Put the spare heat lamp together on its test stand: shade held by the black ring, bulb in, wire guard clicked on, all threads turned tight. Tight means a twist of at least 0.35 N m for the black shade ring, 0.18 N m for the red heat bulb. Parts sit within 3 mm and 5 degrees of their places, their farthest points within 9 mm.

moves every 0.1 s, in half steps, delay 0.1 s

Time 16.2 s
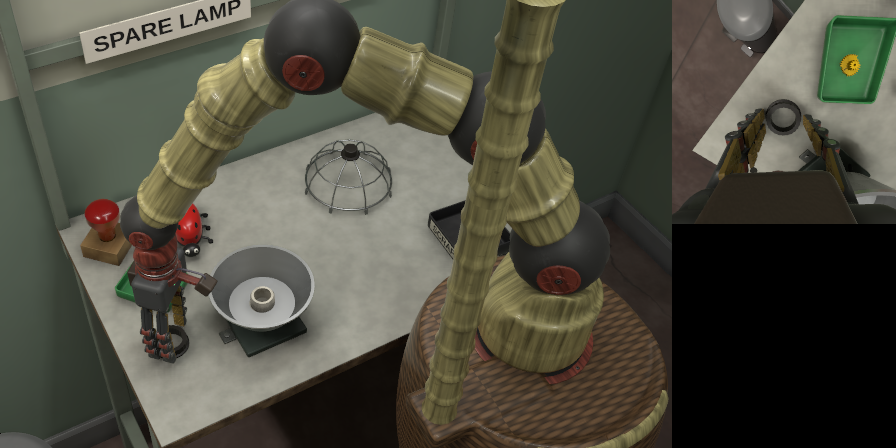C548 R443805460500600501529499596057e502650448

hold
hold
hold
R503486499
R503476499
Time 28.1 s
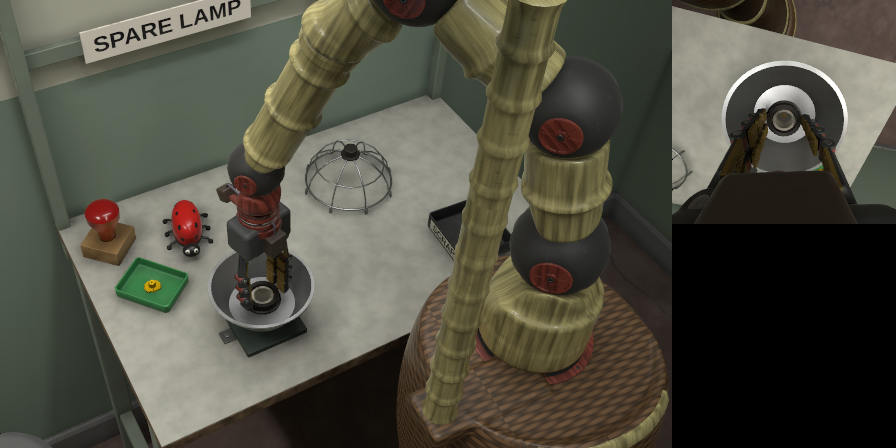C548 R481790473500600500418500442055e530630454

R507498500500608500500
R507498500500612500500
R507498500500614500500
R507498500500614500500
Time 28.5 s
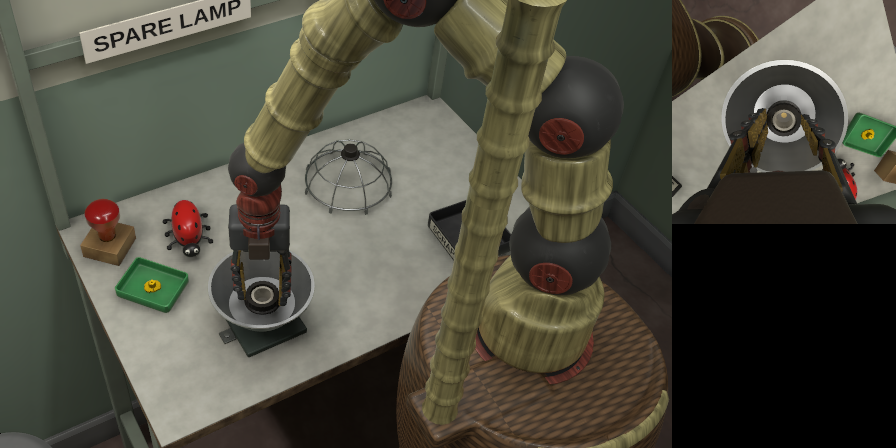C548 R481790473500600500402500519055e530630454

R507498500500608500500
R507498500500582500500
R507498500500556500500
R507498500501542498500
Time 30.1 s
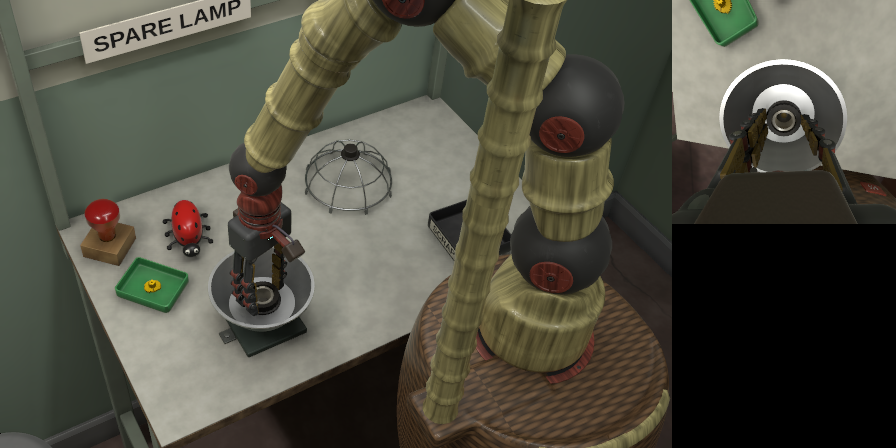C548 R481790473500600499577501563055e530630455

R506498501503540499500
R506498501501540498500
R506498501501544498500
R506498501501570498500
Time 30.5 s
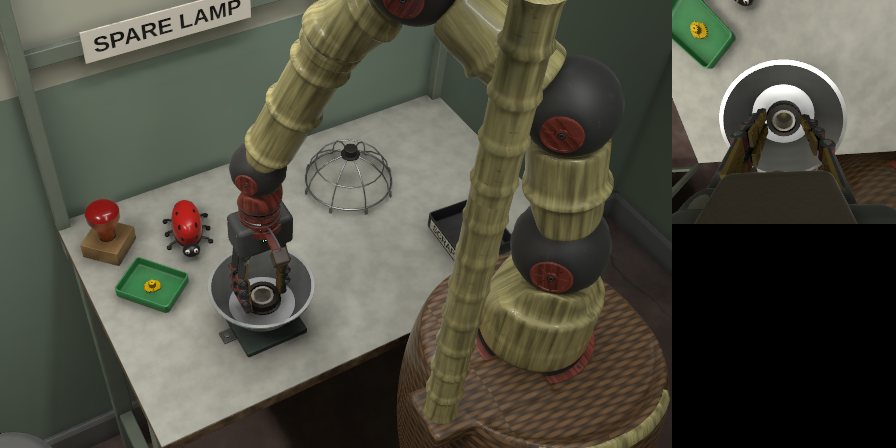C548 R481790473499600500592501538055e530630455

R506498501501596498500
R506498501501610498500
R506498501501614498500
R506498501501614498500
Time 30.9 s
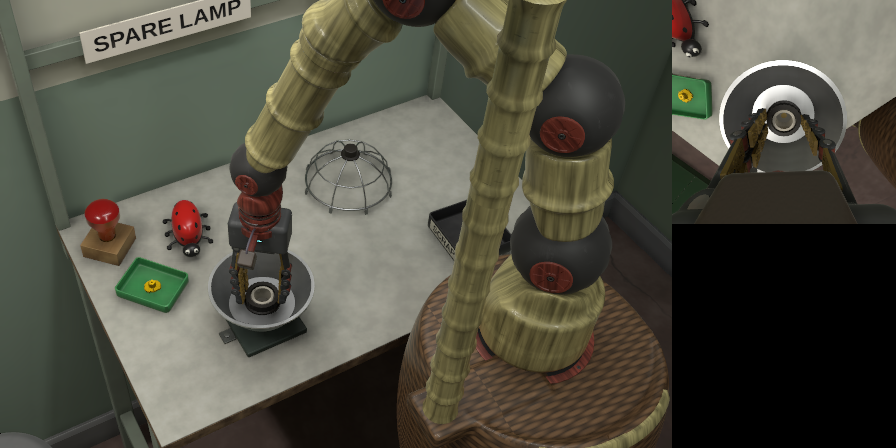C548 R481790473499600499593501464055e530630455

R506498501501612498500
R506498501501612498500
R506498501501608498510
R506498501501580498500
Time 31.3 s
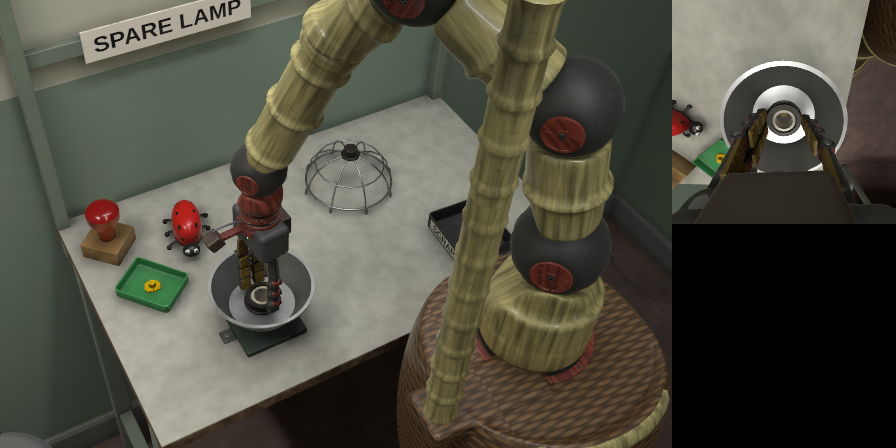C548 R481790473499600500538500408055e530630454

R506498501501550498500
R506498501499534497500
R506498501499532497500
R504496500501532498500
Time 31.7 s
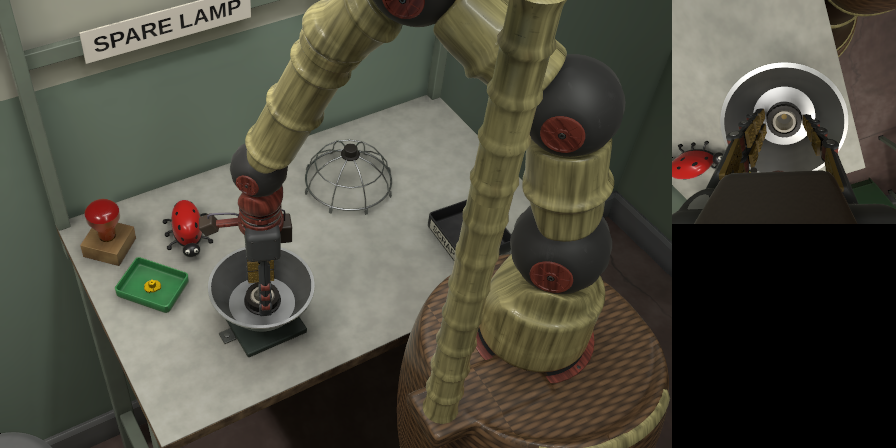C548 R481790474500600500508500400065e530630455

R504496498503528499500
R502496497502518501500
R502498497500506500500
hold
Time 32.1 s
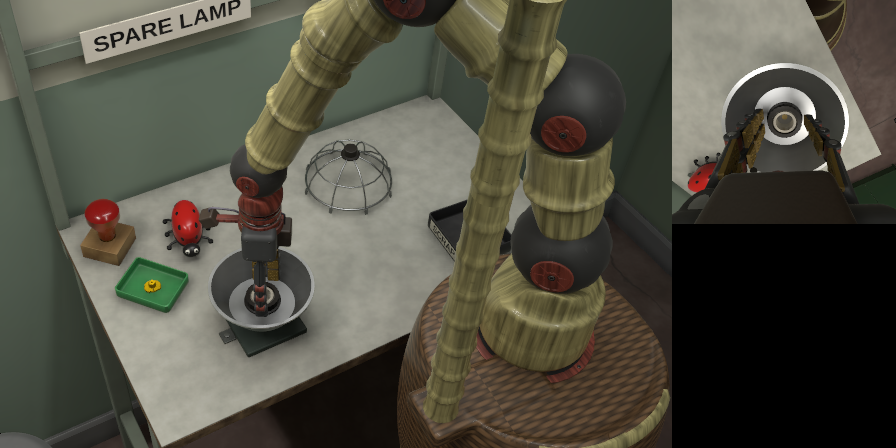C548 R482790473500600500495500400065e530630454

hold
hold
hold
R503496499500484500500
R503496499500462500500
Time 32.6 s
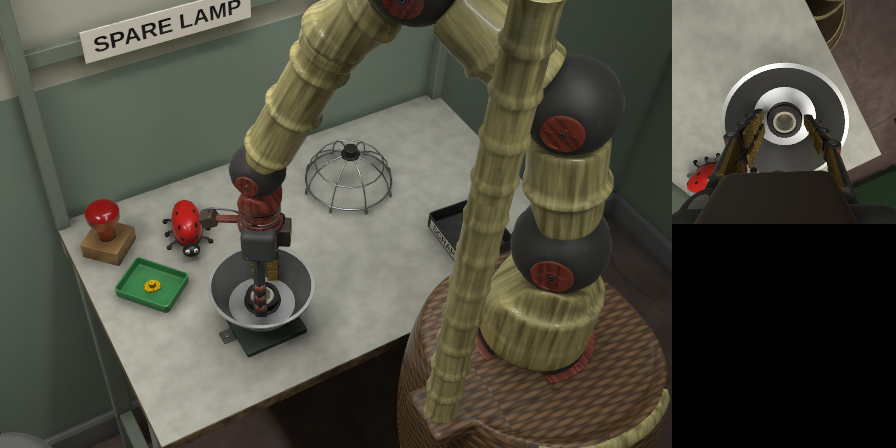C548 R482790473500600500496500400065e529630454

R503496499500430500500
R503496499499404502500
R503496499499394502500
R503498499500392500500
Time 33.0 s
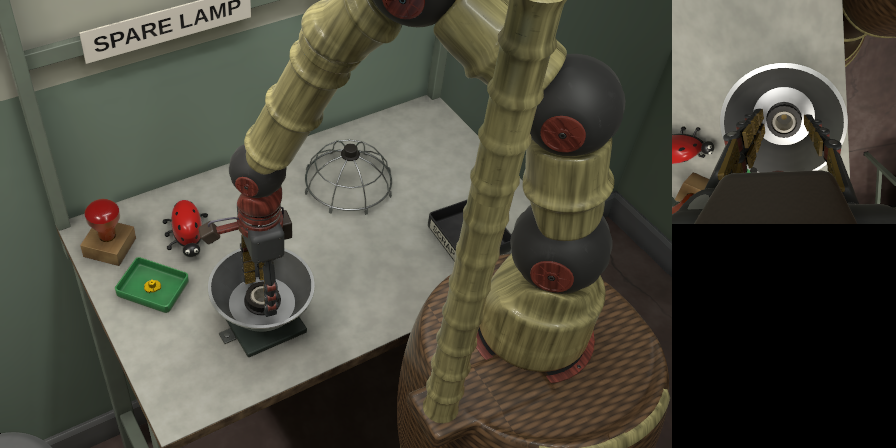C548 R482790473500600500551500414065e530630454

R503498499500392500500
R503496499500390500500
R503496499500390500500
R503496499498392499500
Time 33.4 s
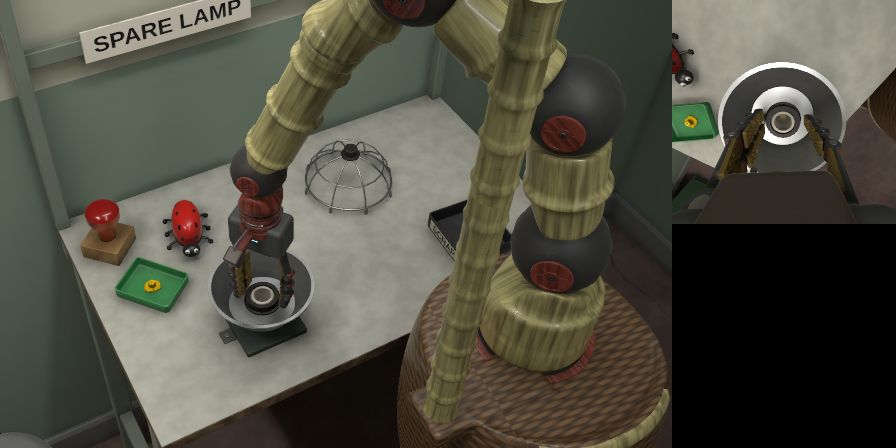C548 R482790473500600500598500479065e530630454

R503496499498392499500
R503496499500392500500
R503498499500390500500
R503498499500390500500
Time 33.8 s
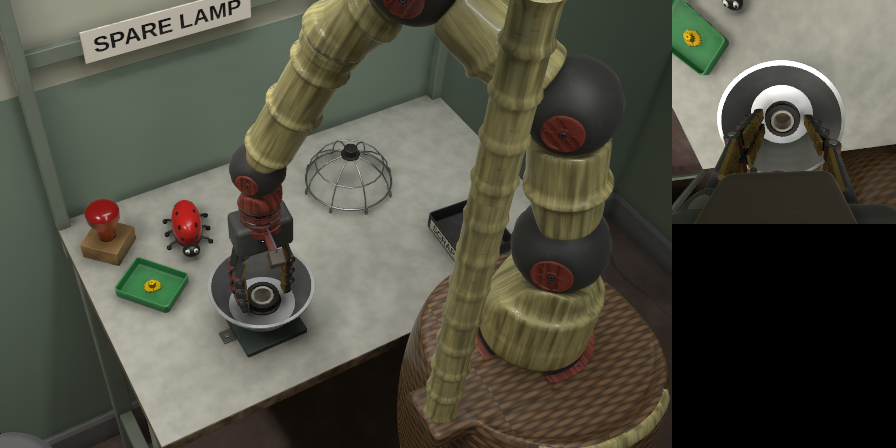C548 R482790473500600500583500557065e530630454

R503496499499392502500
R503496499499392502500
R503496499500392500500
R501496498500390500500
